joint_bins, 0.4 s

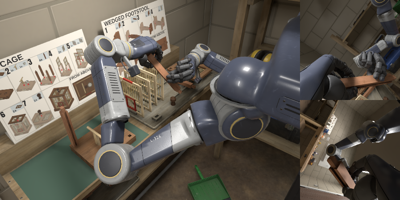R joints 29 29 -44 93 116 -81 -146, 418 48 281, 39 92 -2, -89 38 24, 16, tips 15 32 124, 23 63 126, 6 62 125, -10 42 57, -21 38 54. L joints 47 68 -52 92 120 -81 -61, 453 84 348, 15 -54 -83, 21 84 -50, 16, tips 15 -31 124, 21 -62 125, 4 -62 125, -13 -56 122, -28 -59 110. Torso joints 630. Base. Camera -68 610 751, 58 -54 -61, -72 -70 -5

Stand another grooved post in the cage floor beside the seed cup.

128 128 128 128 128 128 128 55 126 109 134 129 140 131 129 140 132 128 128 128 128 128 128 128 128 128 128 128 128 128 2 128 128 128 128 128 128 128 128 128 128 128 128 128 128 128 128 128 128 128
